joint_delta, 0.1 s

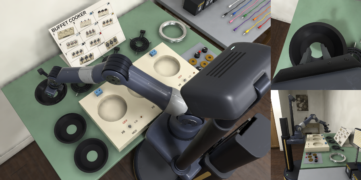R joints -33 65 48 1 40 -2, 662 392 111, 38 26 -89, 56 -83 0, 35. Torso joints 530. Base. Camera -62 429 1118, 37 -33 -87, -66 -75 0

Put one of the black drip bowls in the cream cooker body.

R526422645547436410502 B500500500
